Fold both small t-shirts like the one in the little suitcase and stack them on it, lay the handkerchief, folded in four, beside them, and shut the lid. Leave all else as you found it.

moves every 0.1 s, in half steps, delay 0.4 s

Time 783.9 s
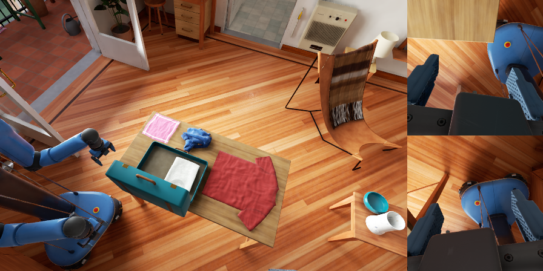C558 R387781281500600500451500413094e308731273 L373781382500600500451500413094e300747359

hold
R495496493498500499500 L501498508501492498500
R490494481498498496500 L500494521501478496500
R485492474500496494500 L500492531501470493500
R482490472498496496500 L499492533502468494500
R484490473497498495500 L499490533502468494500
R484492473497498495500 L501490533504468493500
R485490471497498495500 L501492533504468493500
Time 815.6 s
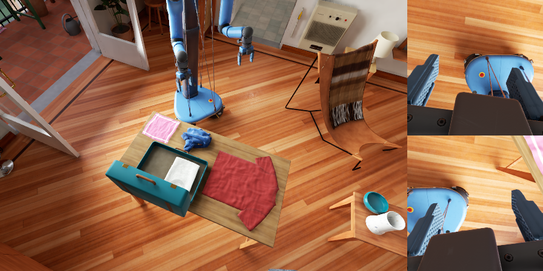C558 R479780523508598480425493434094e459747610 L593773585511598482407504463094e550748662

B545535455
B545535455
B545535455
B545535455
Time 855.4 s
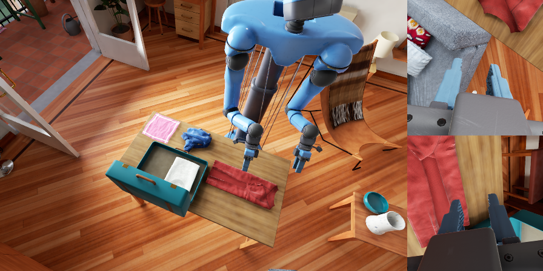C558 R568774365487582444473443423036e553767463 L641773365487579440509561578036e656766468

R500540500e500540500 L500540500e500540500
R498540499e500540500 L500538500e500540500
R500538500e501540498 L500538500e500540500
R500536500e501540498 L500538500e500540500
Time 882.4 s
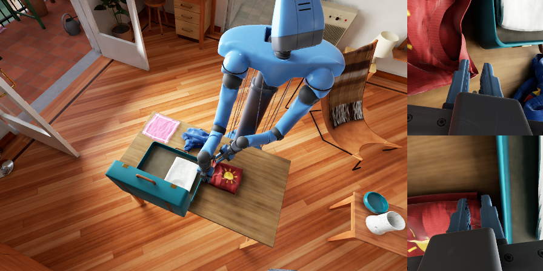C558 R519819364513596477408521534018e537796445 L532817398435573481432454557023e638800443

R500460521475496495500 L555456466480512483500
R500474513484496497500 L534474479488508490500
L512492492
hold
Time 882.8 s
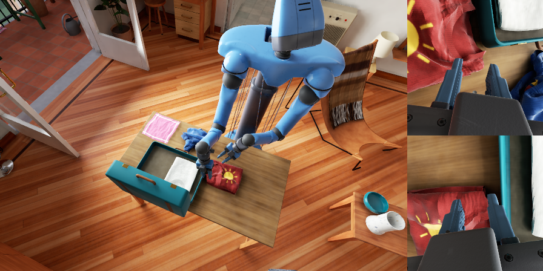C558 R518808367517590461408529527034e537797451 L541807395438575479432462563034e639800443

hold
hold
hold
R504502514502514494500 L500502487497510497500
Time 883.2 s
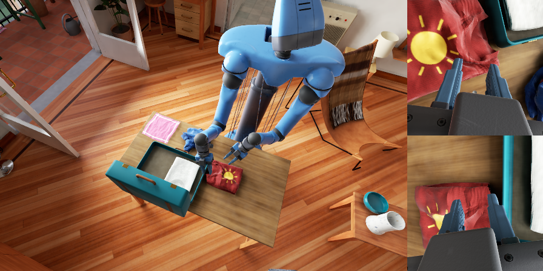C558 R518802370520584450408534521034e538799455 L549801390442578475434473570034e639800441

R508506528503526490503 L503504471494520495500
R510506532505528488500 L504504467492524494500
R510506532505528488500 L506504468492524494503
R508506531505528488500 L506506468494524495500
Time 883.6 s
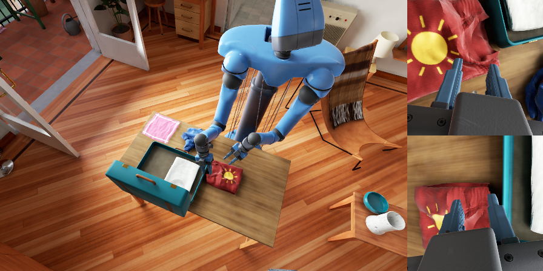C558 R518802370520585451409535522034e538799455 L549802389442578476435474571034e638800441

R508506531503528490500 L503506469493524496500
R510506532503528490500 L503506469493524496500
R510508532505528488500 L504504467492524494500
R510508532505528488500 L506504468492524494500
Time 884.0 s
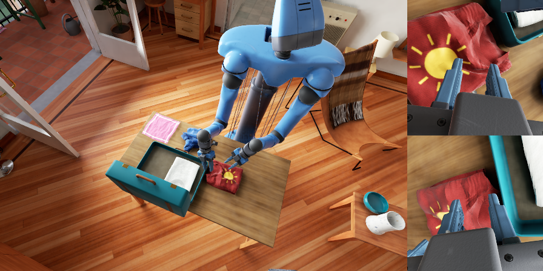C558 R520804377517585449420541543037e542800462 L550803382442579482448481583034e636799437

R510506532505528488503 L505504470494524495503
R511506527505528488500 L500506472494524495500
R511510525506530490500 L496508473492522494500
R513512522508530491500 L487510478497522495500
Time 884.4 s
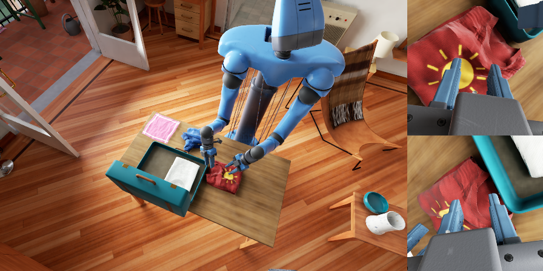C558 R522805384513585449435546560037e546801470 L550804375442581489464487592037e634797431

R516514516511530493500 L479512485502522494500
R518516510512532495500 L472514490505522494500
R519518508512532495500 L468516491505522494500
R519518508512532495500 L467516493504522493500
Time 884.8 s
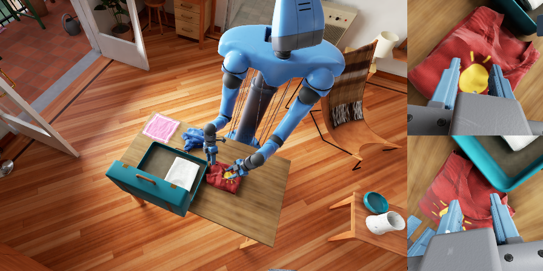C558 R525807390508586450455548575040e550802477 L550806369444583495481493598040e631795425

R519518508511532493500 L467516493504522493500
R519518508511532493500 L468516491505522494500
R519518508512532495500 L468516491505522494500
R520518507512532495500 L468516491502522494500
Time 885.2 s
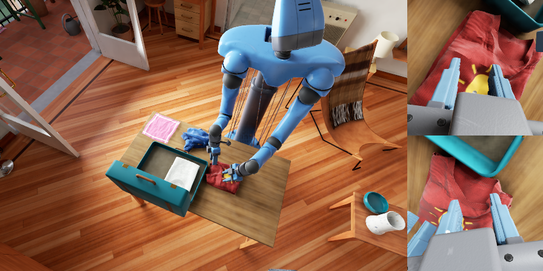C558 R529811392501590457477542588040e551801481 L544809366448585508498490599040e624790418

R520518507511532493500 L468514491502522494500
R519516508511532493500 L468514491505522494500
R521518510512532495500 L468514491505522494500
R521518510514530493500 L468516491504522493500
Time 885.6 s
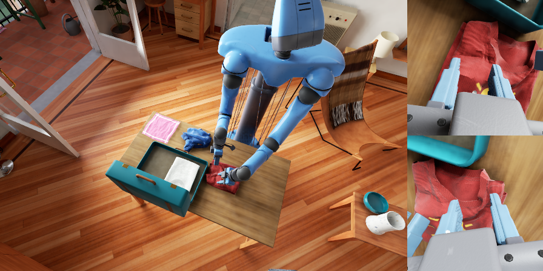C558 R533815394495594466502534594040e550801481 L536813364455587520515486598040e616783411

R519516508511528493500 L472514492502520494500
R512510505505518497500 L484508497503512497500
hold
hold
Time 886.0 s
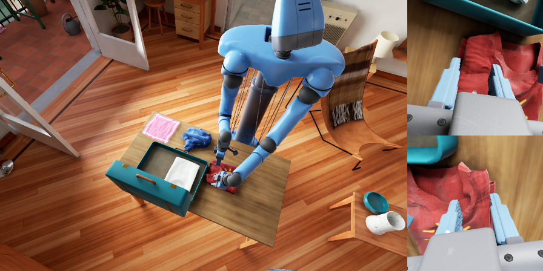C558 R538819396492597476527525593040e549802480 L529817363464588530531481593040e607772403

R500498500500500500500
R500502500 L500504500
R497516500 L499522502
R497528500 L499536504
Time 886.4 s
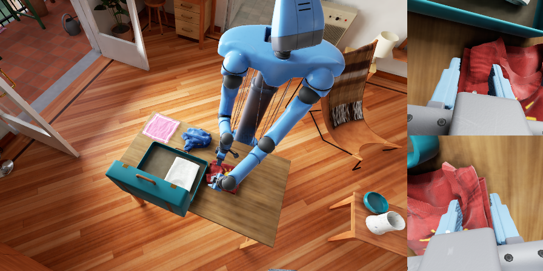C558 R540821397492598481537521590040e549802478 L526818362468589534538479590040e601762398

R497524500 L500530506
R500516500 L500516503
R502512501 L500512500
R502510501 L498510499
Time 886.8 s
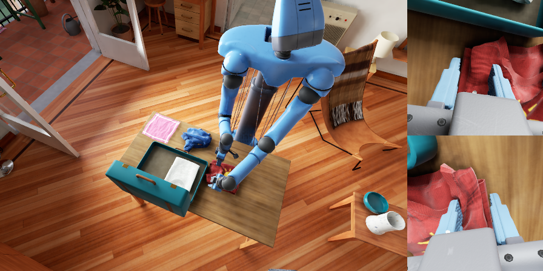C558 R539824397492598481537521590040e549802479 L526822362468589534537479590040e601762399

L500506500
R500508500501500498500
hold
R500508500501500498495 L500506500500500500495
